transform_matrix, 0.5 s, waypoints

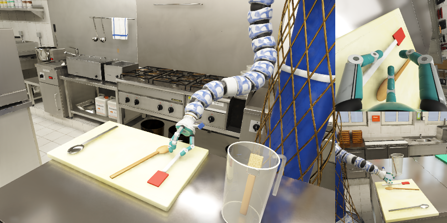R 644 142 77, 58 58 -57, 81 -41 41, 42, tips 0 -29 146, 25 15 146, -25 14 146. Camera 916 907 585, -27 -89 -38, -96 28 3
matrix: 0.001 0.815 0.580 0.644 0.704 -0.412 0.578 0.142 0.710 0.408 -0.574 0.077; gripper: 0.042; thumb: 0.000 -0.029 0.146; index: 0.025 0.015 0.146; middle: -0.025 0.014 0.146

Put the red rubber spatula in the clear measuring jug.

matrix: 0.006 0.811 0.585 0.649 0.702 -0.420 0.575 0.150 0.712 0.407 -0.572 0.053; gripper: 0.043; thumb: 0.000 -0.030 0.146; middle: -0.026 0.014 0.146
